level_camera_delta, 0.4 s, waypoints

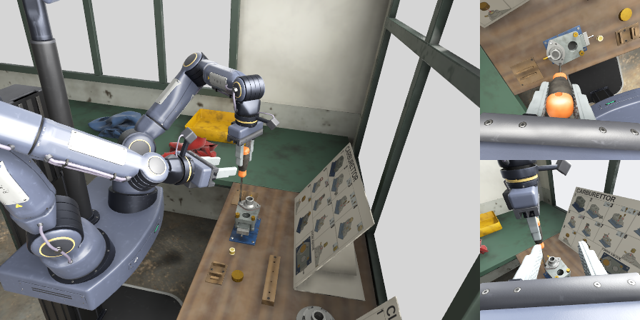R -19 444 732, 69 30 66, 69 0 -72, 54. L 38 505 879, 0 100 0, -63 0 -77, 33. Base. Camera 757, 3 50 87, 100 -5 0

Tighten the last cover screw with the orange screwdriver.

R500500500500500500500 L500494502499426500467 B500500500
